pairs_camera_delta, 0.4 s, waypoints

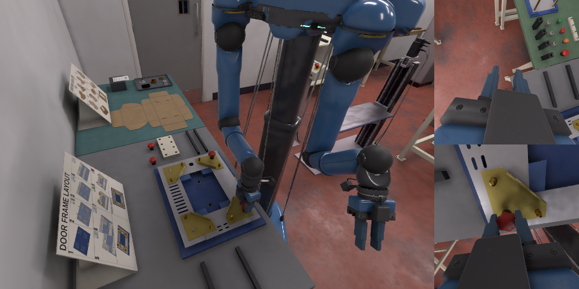R 114 249 929, -3 77 64, -41 -59 69, 33. L 395 260 604, -3 100 7, -100 -3 -1, 30. Base. Camera 861, 3 -77 -64

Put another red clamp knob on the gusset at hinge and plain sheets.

R: position x=+0 y=+5 z=+4 grip=-33 | base forward=+0 left=+0 turn_left=+0.0
